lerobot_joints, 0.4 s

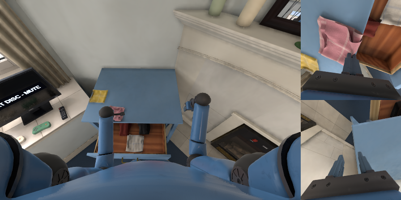R joints 10 3 116 3 -104 -9, 489 -276 287, 27 0 -96, 0 100 0, 44. L joints 7 -6 111 -10 -89 84, 448 298 207, 24 20 -95, -97 0 -25, 3. Torso joints 679. Base. Head 0 56. Camera 101 0 987, 56 0 -83, 0 -100 0
{"right_j1.pos": 9.8, "right_j2.pos": 3.4, "right_j3.pos": 116.1, "right_j4.pos": 2.7, "right_j5.pos": -103.9, "right_j6.pos": -8.8, "right_grip.pos": 47, "left_j1.pos": 6.6, "left_j2.pos": -5.9, "left_j3.pos": 110.8, "left_j4.pos": -10.1, "left_j5.pos": -89.4, "left_j6.pos": 83.8, "left_grip.pos": 3, "t1.pos": 678.8, "forward.pos": 0.0, "left.pos": 0.0, "turn_left.pos": 0.0, "pan.pos": 0.0, "tilt.pos": 56.2}

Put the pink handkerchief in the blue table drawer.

{"right_j1.pos": 9.8, "right_j2.pos": 3.4, "right_j3.pos": 116.1, "right_j4.pos": 2.7, "right_j5.pos": -103.8, "right_j6.pos": -8.8, "right_grip.pos": 47, "left_j1.pos": 7.1, "left_j2.pos": -9.8, "left_j3.pos": 113.1, "left_j4.pos": -9.9, "left_j5.pos": -87.3, "left_j6.pos": 83.6, "left_grip.pos": 4, "t1.pos": 678.8, "forward.pos": 0.1, "left.pos": 0.0, "turn_left.pos": 0.0, "pan.pos": 0.0, "tilt.pos": 56.3}
